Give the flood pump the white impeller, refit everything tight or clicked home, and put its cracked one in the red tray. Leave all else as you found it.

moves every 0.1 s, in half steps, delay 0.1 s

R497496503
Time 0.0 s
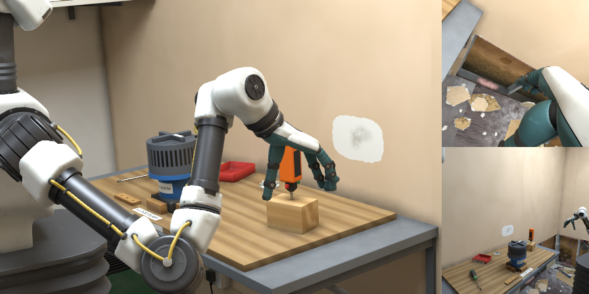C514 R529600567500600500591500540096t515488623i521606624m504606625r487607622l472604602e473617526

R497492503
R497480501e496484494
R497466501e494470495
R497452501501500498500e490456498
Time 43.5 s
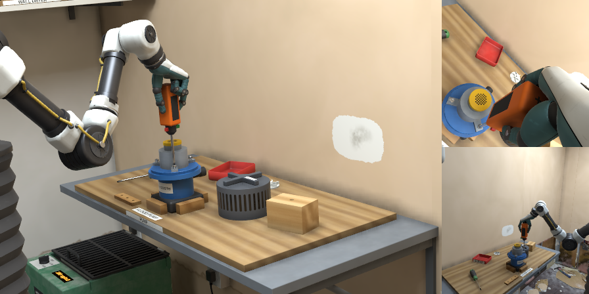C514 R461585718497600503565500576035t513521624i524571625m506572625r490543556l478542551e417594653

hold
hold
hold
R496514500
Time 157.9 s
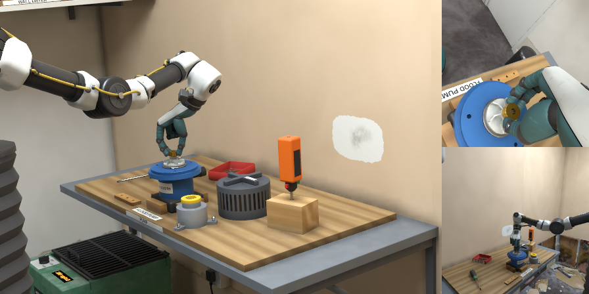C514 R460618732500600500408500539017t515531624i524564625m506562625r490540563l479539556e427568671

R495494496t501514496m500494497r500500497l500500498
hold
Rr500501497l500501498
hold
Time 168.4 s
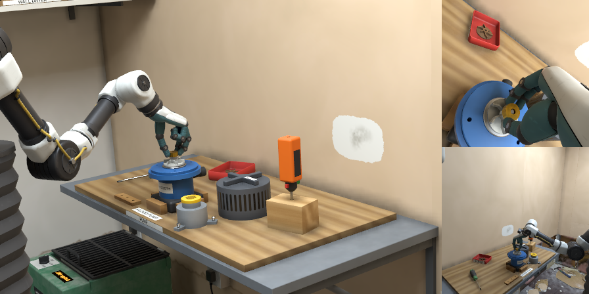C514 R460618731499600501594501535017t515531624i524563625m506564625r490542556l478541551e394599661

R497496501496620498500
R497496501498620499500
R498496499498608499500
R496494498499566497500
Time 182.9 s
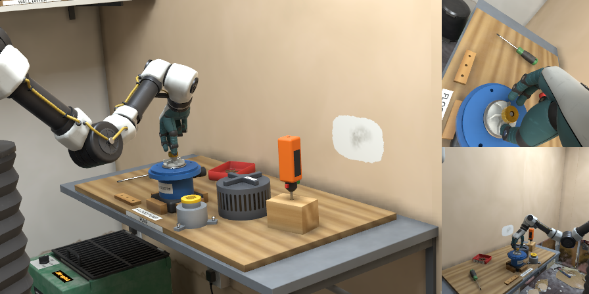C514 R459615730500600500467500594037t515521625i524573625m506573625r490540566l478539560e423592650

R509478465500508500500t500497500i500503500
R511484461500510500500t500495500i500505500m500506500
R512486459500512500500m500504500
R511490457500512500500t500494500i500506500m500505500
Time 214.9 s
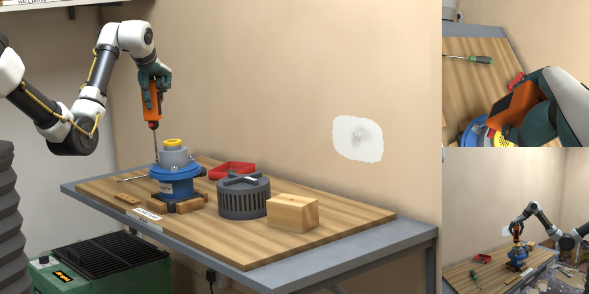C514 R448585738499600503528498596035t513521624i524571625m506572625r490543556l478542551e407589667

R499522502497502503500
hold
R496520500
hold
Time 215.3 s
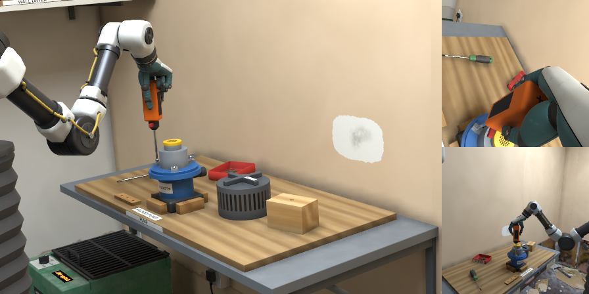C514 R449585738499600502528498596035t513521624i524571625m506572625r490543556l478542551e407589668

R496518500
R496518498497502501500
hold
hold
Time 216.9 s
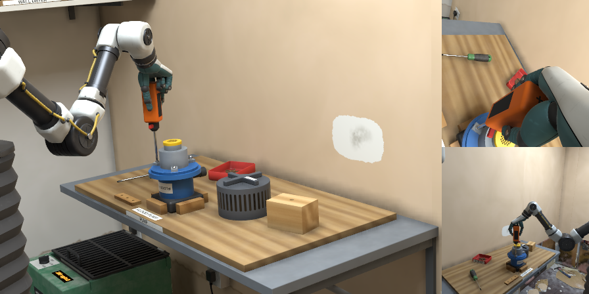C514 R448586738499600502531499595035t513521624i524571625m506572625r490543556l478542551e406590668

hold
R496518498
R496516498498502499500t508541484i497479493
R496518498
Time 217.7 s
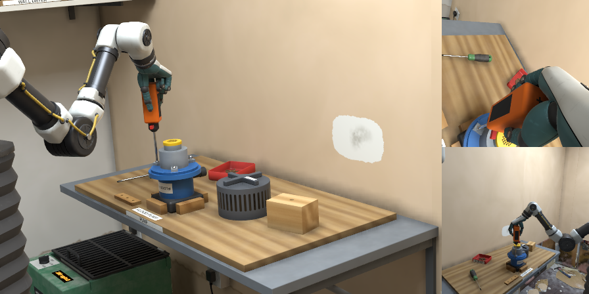C514 R448586739498600502531499595035t508520623i524569625m508572626r489544556l478542551e406589668

hold
hold
Rt515543484
hold
R499496497502496496500
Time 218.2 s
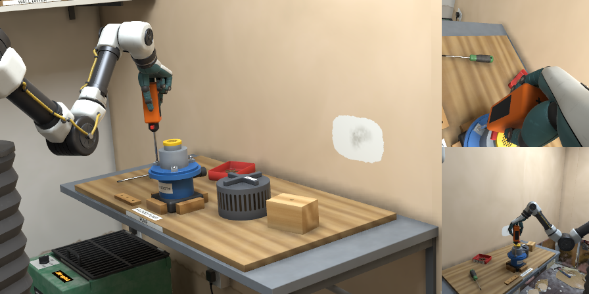C514 R448586739497600502530499595035t508520624i525568625m508572625r489544557l478542551e407589668

R499494497502486496500t516543483
R499492497500476496500
R498492499499472497500
R498494499501472498500
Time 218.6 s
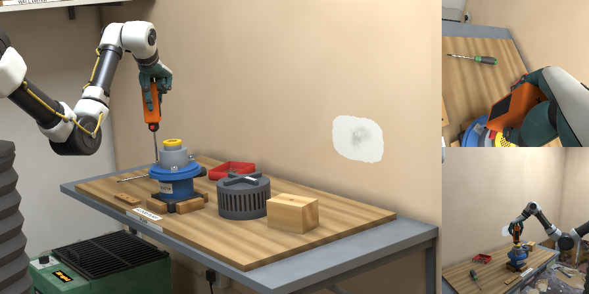C514 R448586739498600501517500598035t513520624i524570625m507571626r490543556l478542551e410588667

R496494500503470499500
R496492500501470498500
R496490500500470500500i497479493
R496488498502478501500t504543483m499480492
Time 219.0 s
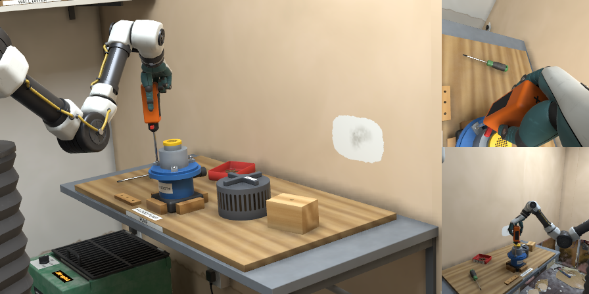C514 R448586739499600500499500600035t519520624i524571625m506570625r490543556l478542551e414587666

hold
Rt500543483m499482492
R496494498500500500500
Rt498543483
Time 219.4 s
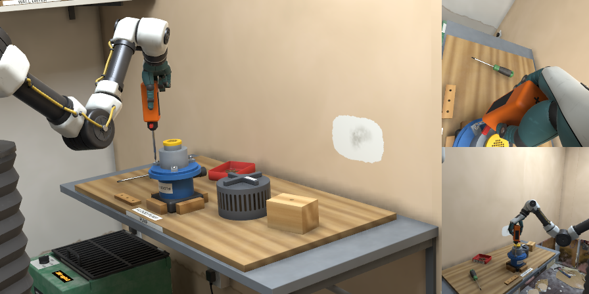C514 R448585739498600501489499599035t521520624i522571625m505569625r490543556l478542551e416586665

hold
R496492500t498543483
R496478498
R498464505t499542484i500479494
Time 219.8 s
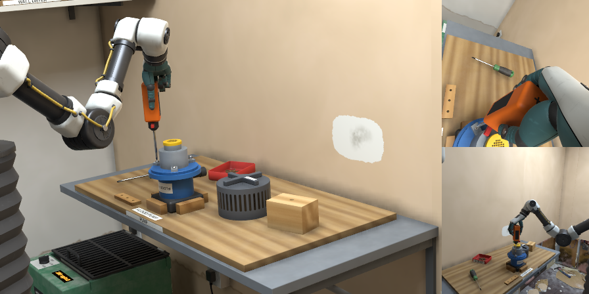C514 R448585739498600501489499599035t517520624i522571625m505570625r490543556l478542551e416585666

R505462527500502500500
R518470548501506503500
R548482548499510502500
R577490533500510500500
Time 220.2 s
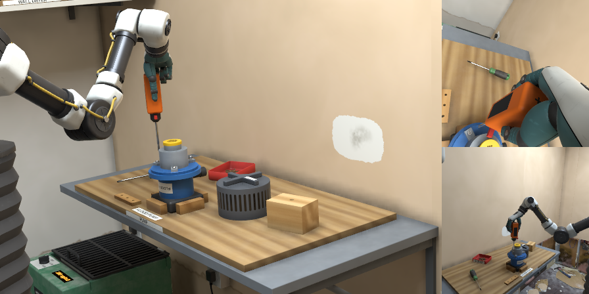C514 R450580743497600501491499600035t513520624i524570625m505571625r490543556l478542551e417580671

R594498505500512500500
R592500480503512499500
R566502457503510499500
R534500450501508498500
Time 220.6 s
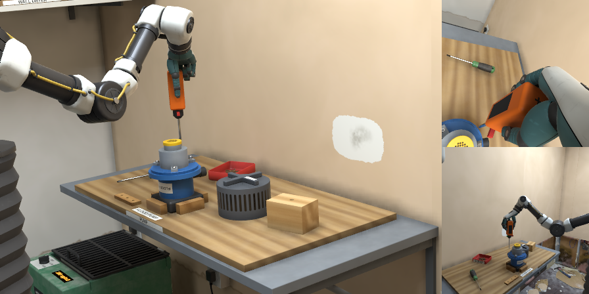C514 R469580746497600501499499600035t512520624i524570625m505571625r490543556l478542551e427571669

R509500465t504543483m500479491
hold
hold
R496496500
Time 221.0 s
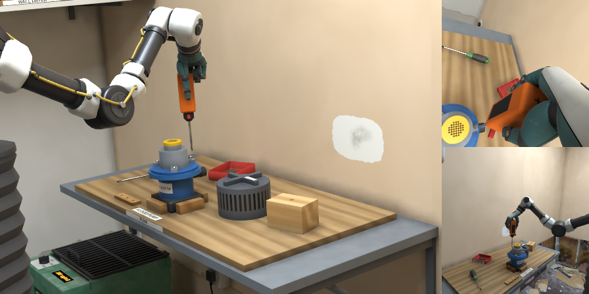C514 R472581740497600501502499600035t511520624i524570625m506571625r490543556l478542551e429573666

hold
hold
R495498498
R488504497t507542483i497481494m499478491
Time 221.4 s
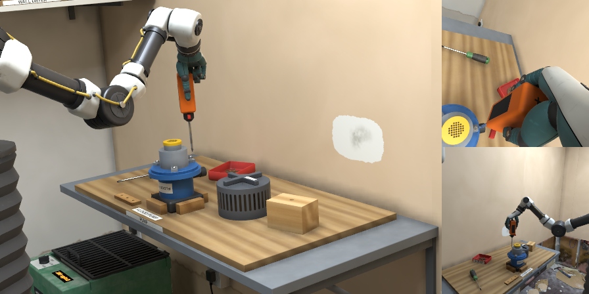C514 R472581740497600501502499600035t511520624i525570625m507571625r490543556l478542551e429573666

R486514498
R490522498500502500500
R496530498
R498532499
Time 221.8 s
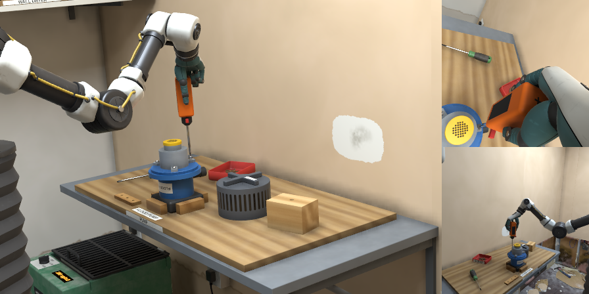C514 R471584740497600501502499600035t511520624i524570625m507571625r490543556l478542551e428576665

R497534497
R496530498t508542484i497480494
R498526499497502503500
R500524500
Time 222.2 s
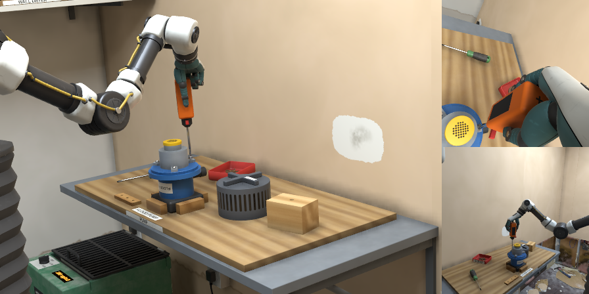C514 R470585740498600502503498600035t511520624i524570625m508571625r490543556l478542551e427577664

hold
R498522499
R496520498497502501500
hold
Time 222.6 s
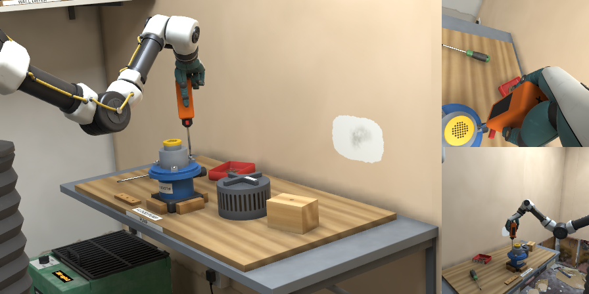C514 R471585740498600502504498600035t512520624i524570625m508571625r490543556l478542551e427577664

hold
hold
hold
R496518498498502504500
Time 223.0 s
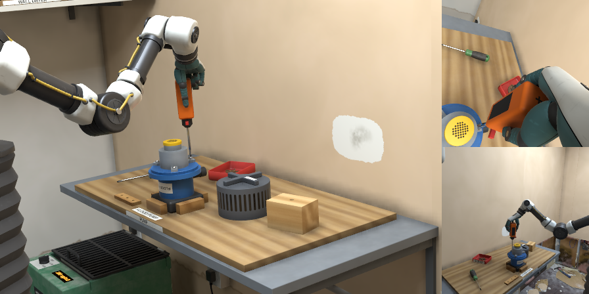C514 R471585740498600502505498600035t512520624i524570625m508571625r490543556l478542551e427577664

R496518498
R498520499497502501500
hold
R496518498
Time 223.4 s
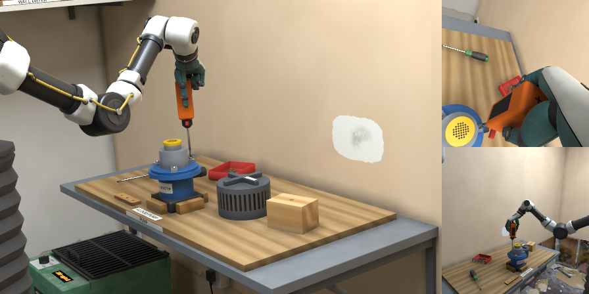C514 R471586740498600502506498600035t512520624i524570625m508571625r490543556l478542551e427577664

hold
R496518498499502502500
hold
R496520498
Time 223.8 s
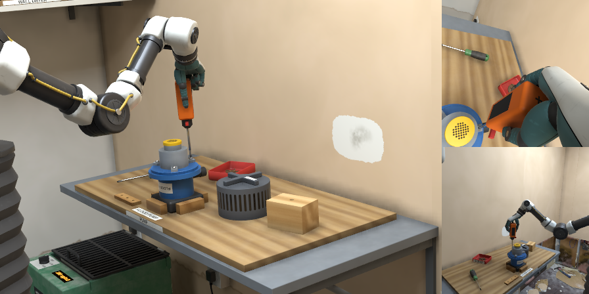C514 R471586740498600502507498600035t512520624i524570625m507571625r490543556l478542551e427578664

R496520498497502501500
hold
hold
hold
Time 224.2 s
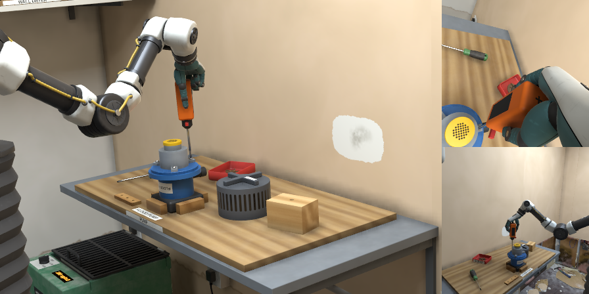C514 R471586740498600502508498600035t512520624i524570625m507571625r490543556l478542551e426578664

hold
R499518497499502502500
hold
hold
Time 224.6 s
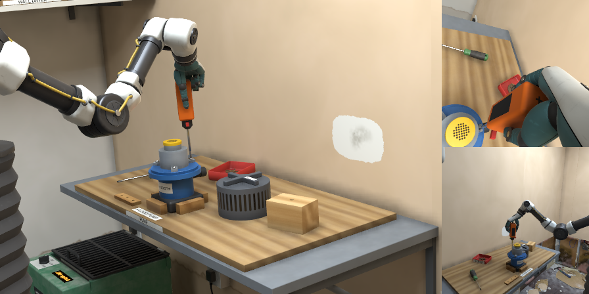C514 R471586740498600502508498600035t509520623i524569625m508572625r490543556l478542551e426578664

R499520497497502501500
R500496500500500500500t513542484m497477491
R500496500
hold
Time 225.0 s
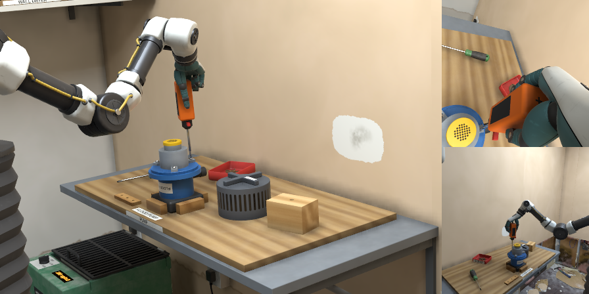C514 R470586740496600501506499600034t506520623i525568625m509572625r489544557l478542551e427577664

Rt516543484
hold
R498496499502498496500
R500494500502484496500
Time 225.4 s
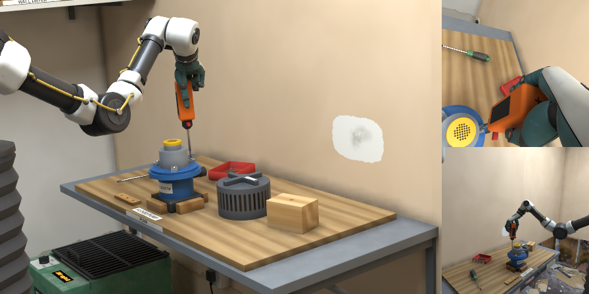C514 R470586740496600501504499600035t507520623i525568625m509572625r489543557l478542551e427577664

R500492500502472496500t517543484
R498492499501466498500
R496492498501464498500
R496494500501462498500
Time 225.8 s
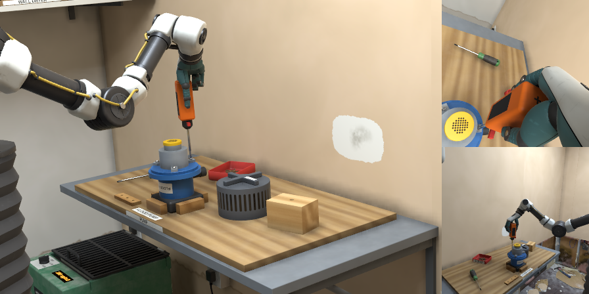C514 R471586740497600501485499599035t514520624i524570626m507571625r490543556l478542551e429574665

R496492500503464499500t508543483i497479493
R494490499502464501500
R495488498502470501500t501543483m498481492
R496490498500482500500
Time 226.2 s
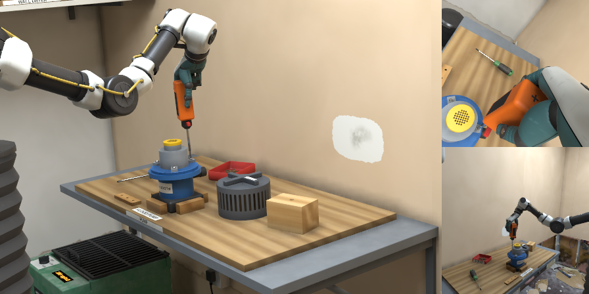C514 R471585740497600500458498591035t521519624i523570626m506569625r490543556l478542551e432566668

R496494498500494500500t499543483
R496494498
Rt499543483
R496492498
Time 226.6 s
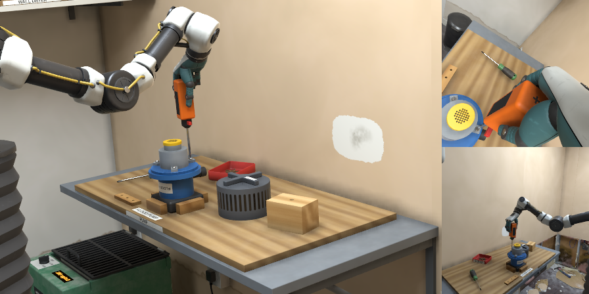C514 R471585740497600500455498590035t518519624i522570626m505569625r490543556l478542551e432565668

R496480498
R497468501t501543483
R504470520500508500500
R512488541499516502500t501542484m501480492
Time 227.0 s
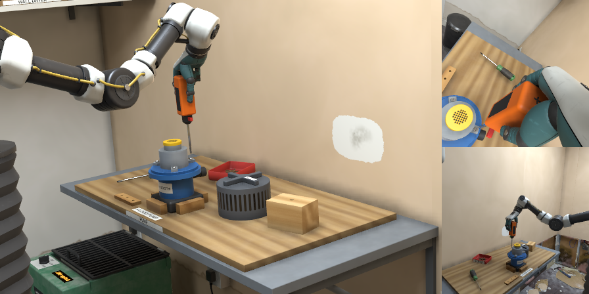C514 R471582741497600500456498590035t514520624i523570626m505570625r490543556l478542551e432564669

R516506558500522504500
R516520562502526505500
R510528560503528503500
R493540541502528501500
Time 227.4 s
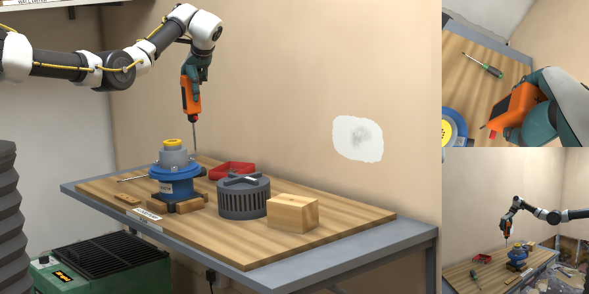C514 R475586754493600501473497596035t510520624i523569625m507571626r490543556l478542551e430551677

R470552522503528499500
R455566512504530500500
R445574510506534501500
R440582510504534500500
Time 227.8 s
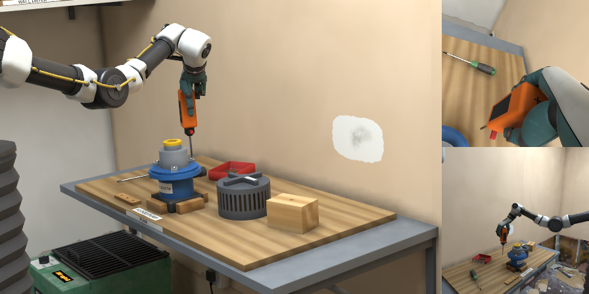C514 R468599758494600505494494600035t509520624i523569625m507571626r490543556l478542551e423569674

R446582508504530500500
R460566506503522499500t507542484i498480494m498478491
R479546497
R492526490
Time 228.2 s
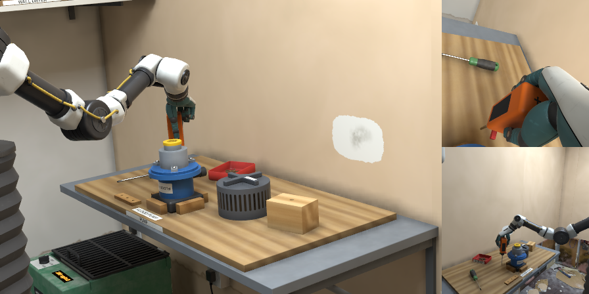C514 R460614759495600508509493599035t509520624i524569626m507571626r490543556l478542551e414582671

R499510482
R498498479
R497494479
R497494483t508542484
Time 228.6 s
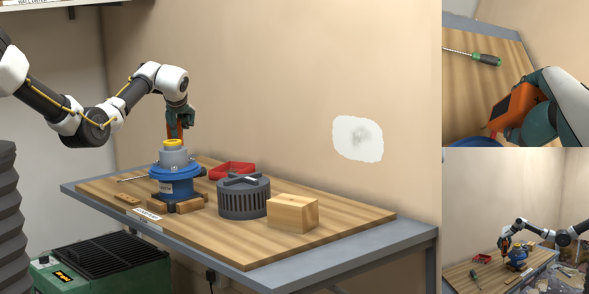C514 R460616756495600508509492599035t509520624i524569626m507571626r490543556l478542551e414585668

R499496484
R498494486
hold
hold
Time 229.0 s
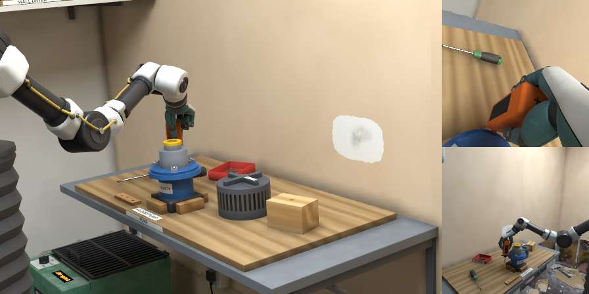C514 R460615754495600508509492599035t510520624i524569626m507571626r490543556l478542551e414587666

hold
R498484510
R499472522
R514456522500504500500
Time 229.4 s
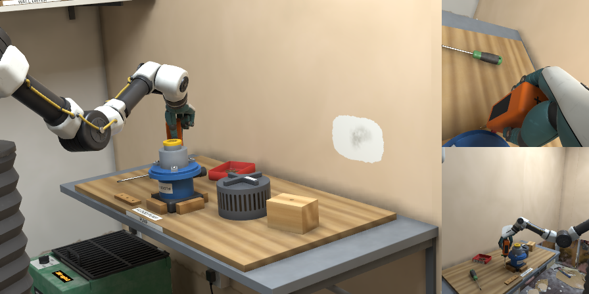C514 R461614756495600508509492599035t510520624i524569626m507571626r490543556l478542551e414585668

R533454509500508500500
R562450484498514499500
R582450465498516499500t509542484i497480493
R597448452498518499500
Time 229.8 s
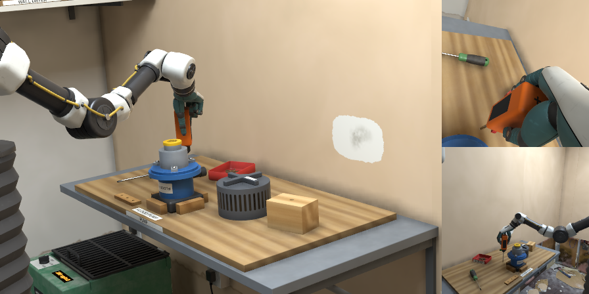C514 R469606756495600507516493599035t510520624i524569626m507571626r490543556l478542551e418580670

R595452451499518502500
R594450453500520500500
R593450455498520499500
R594448453498520499500
